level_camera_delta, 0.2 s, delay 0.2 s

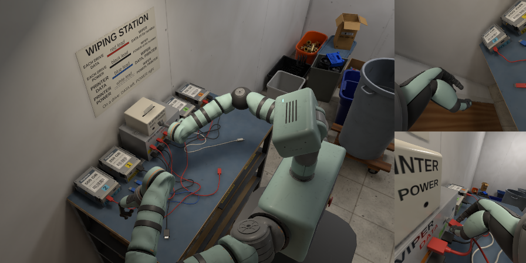R -104 1040 1039, -42 81 40, 58 -9 81, 4, tips 16 29 104, 13 52 105, 6 38 52. L -206 900 506, -2 98 -17, 99 0 -14, 16, tips 13 -19 104, 13 -59 105, 6 -36 62. Base. Camera 1132, 0 71 70, 100 0 0

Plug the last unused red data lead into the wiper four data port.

R500500500497488497496t499513495i502486495m500500500 L500500500500500500500t500500500i500500500m500499500 B500500500
